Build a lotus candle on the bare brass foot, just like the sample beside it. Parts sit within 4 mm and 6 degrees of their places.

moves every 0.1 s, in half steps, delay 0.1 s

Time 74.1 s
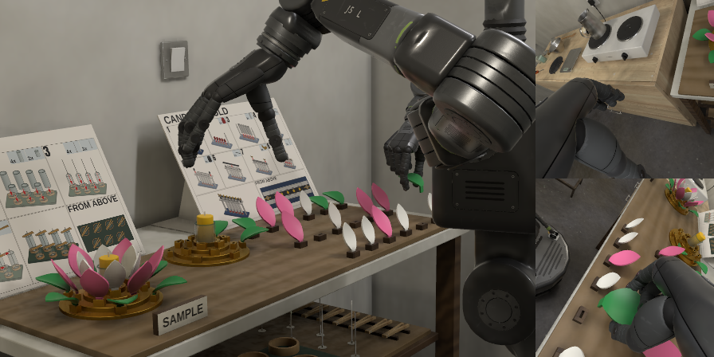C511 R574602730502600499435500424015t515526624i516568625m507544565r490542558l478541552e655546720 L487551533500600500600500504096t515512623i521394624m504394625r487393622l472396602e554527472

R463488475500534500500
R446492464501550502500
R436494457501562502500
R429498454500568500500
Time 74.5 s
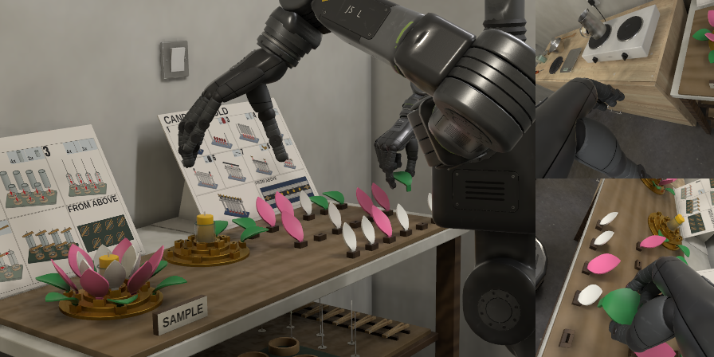C511 R566600725501600499416500445015t515526624i516568625m507544565r490542558l478541552e656545719 L487551533500600500600500504096t515512623i521394624m504394625r487393622l472396602e554527472

R429498454500570500500
R432498454501566502500
R436498457502562503500
R436500457501562502500
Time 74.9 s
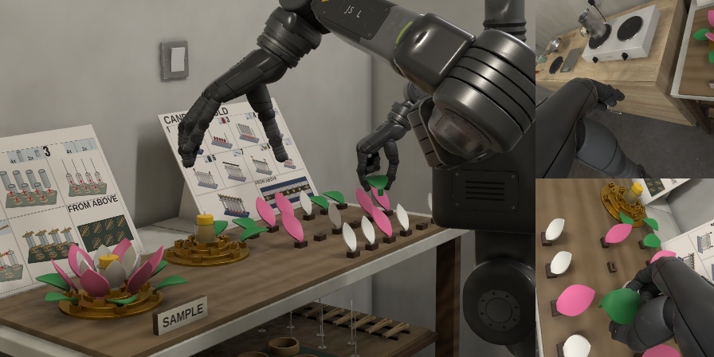C511 R553600715501600499401501490015t515526624i516568625m507544565r490542558l478541552e654545720 L487551533500600500600500504096t515512623i521394624m504394625r487393622l472396602e554526472

R434500458501562502500t501505499
R434500458501564502500
R429498454501568502500e370514541
R427498453501572502500e342510536
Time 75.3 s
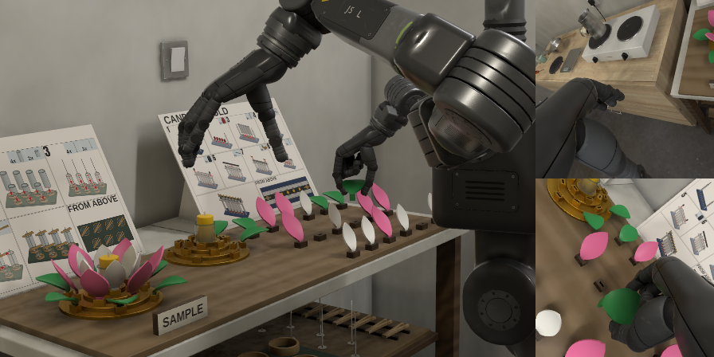C511 R540600706500600499406500533015t515527624i516568625m507544565r490542558l478541552e639548727 L487551533500600500600500504096t515512623i521394624m504394625r487393622l472396602e554526472

R424496453503574501500e319512523
R425500452502574499500e310516502
R424500450502574499500
R425500452502574499500e319510460
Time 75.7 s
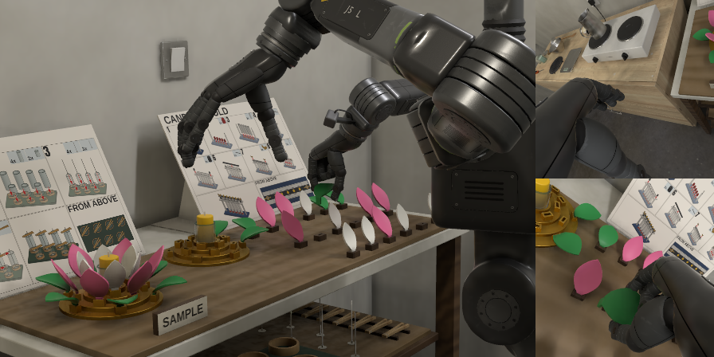C511 R524600696499600500434499575015t515527623i516568625m507544565r490542558l478541552e605550732 L486551533500600500600500504096t515512623i521394624m504394625r487393622l472396602e554527472

R425500452501574497500e332488443
R425500452501574497500e347462430
R428500452502572499500e365450421
R428498452502572499500e380450410
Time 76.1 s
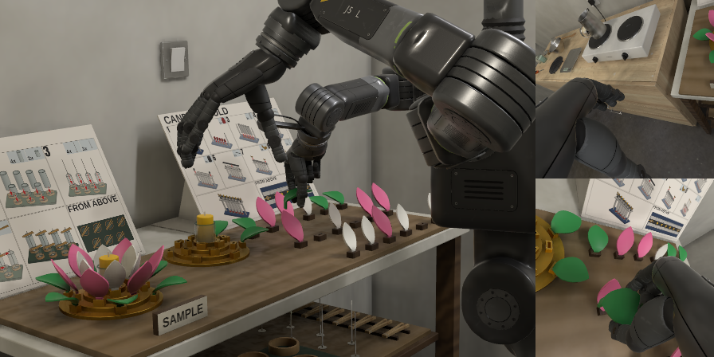C511 R509600686500600501480499598015t515527623i516568625m507544565r490542558l478541552e570548721 L486551532500600500600500504096t515512623i521394624m504394625r487393622l472396602e554526472

R428498452502572499500e394450403
R428498452502572499500e405458393
R432502454500570500500e417464390
R437506458500564500500e433478393 Le504496502
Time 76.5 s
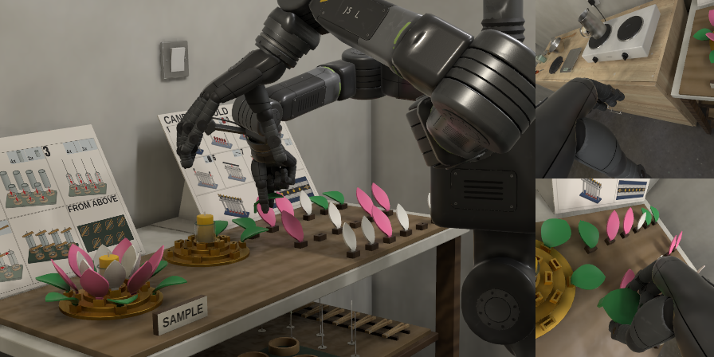C511 R494600676502600502531498595015t515527623i516568625m507544565r490542558l478541552e547539701 L486551532500600500600500504096t515512623i521394624m504394625r487393622l472396602e554526472

R446514467500554500500e447504405
R460526477498540501500e461530430
R478544489498524501500e478554462
R489548495499512503500e490556482
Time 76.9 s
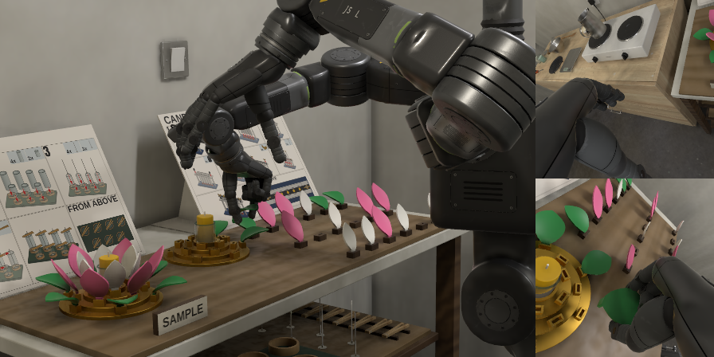C511 R484604669503600501562498578015t515527623i516568625m507544565r490542558l478541552e536539682 L486551532500600500600500504096t515512623i521394624m504394625r487393622l472396602e555526472

R497548499e494550492
R501542502e497536495
R501532502e497528495
R501520502e498522497
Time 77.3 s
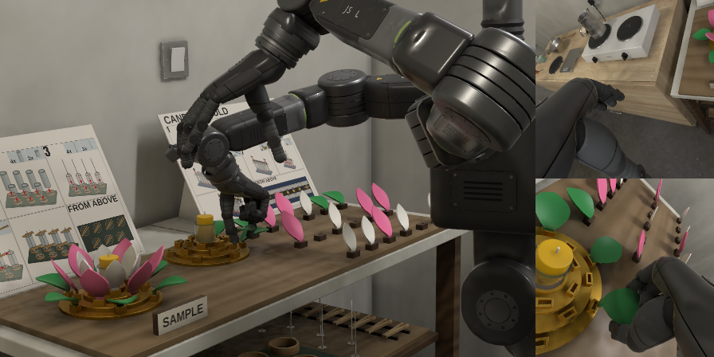C511 R483614668502600501564498576015t515527623i516568625m507544565r490542558l478541552e534549680 L486551533500600500600500504096t515512623i521394624m504394625r487393622l472396602e554526472

R501510502
hold
hold
hold
hold
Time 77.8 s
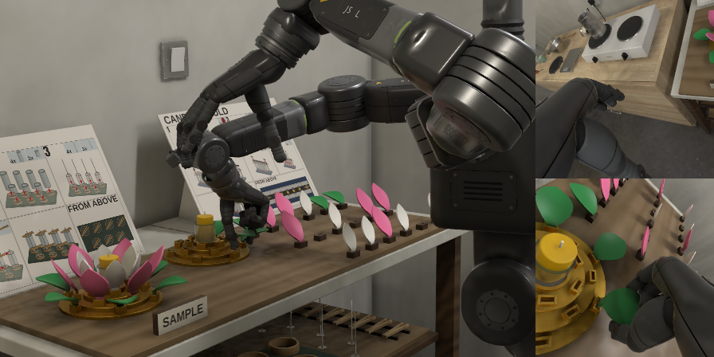C511 R483616668502600501564498577015t515527623i516568625m507544565r490542558l478541552e535552680 L486551532500600500600500504096t515512623i521394624m504394625r487393622l472396602e555526472

hold
R504498502
R505498504
hold
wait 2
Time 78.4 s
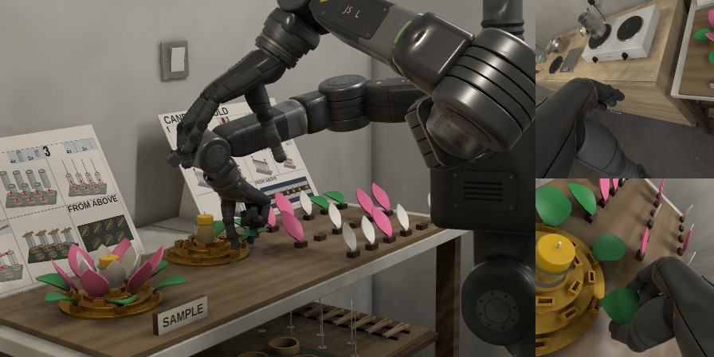C511 R484616669502600501564498577015t515527623i516568625m507544565r490542558l478541552e535551681 L486551532500600500600500504096t515512623i521394624m504394625r487393622l472396602e555526472

R503506501501500497500
R504512499502498496500
R504512499
R501506502
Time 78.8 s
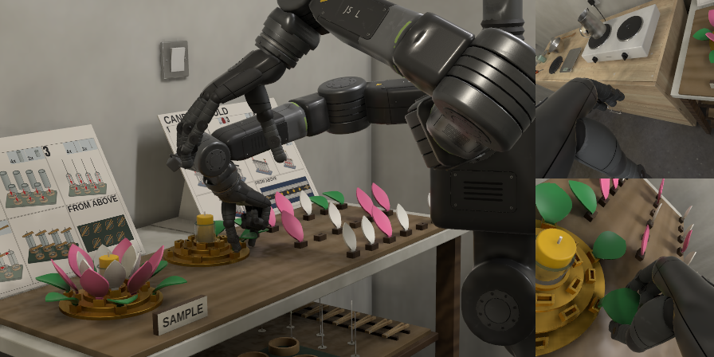C511 R484617668504600502564496577015t515527623i516568625m507544565r490542558l478541552e535552680 L486551532500600500600500504096t515512623i521394624m504394625r487393622l472396602e555526472

R499504503
R499504503
hold
R499502503
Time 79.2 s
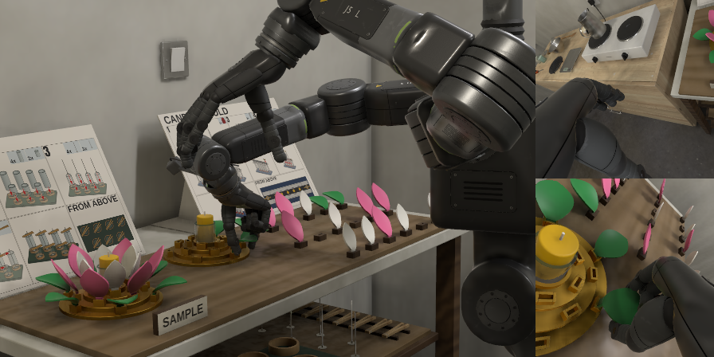C511 R484618669504600502564496577015t515527623i516568625m507544565r490542558l478541552e534553679 L486551532500600500600500504096t515512623i521394624m504394625r487393622l472396602e555526472

R499502503
R501504502
hold
hold
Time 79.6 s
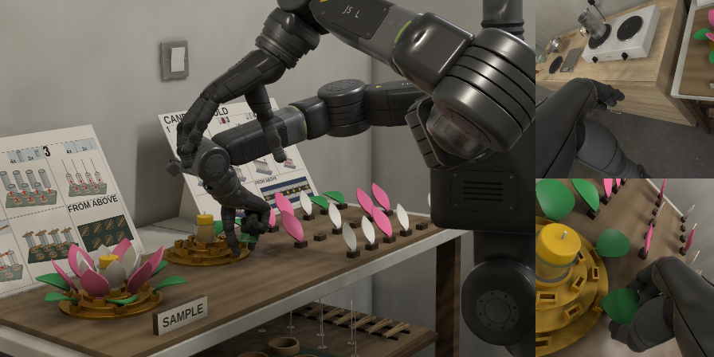C511 R484619669504600502564496577015t515527623i516568625m507544565r490542558l478541552e534554679 L486551532500600500600500504096t515512623i521394624m504394625r487393622l472396602e554526472

hold
R501502502499502498500
R501504502
R501508502499502498500
R501508502499504498500t501503500
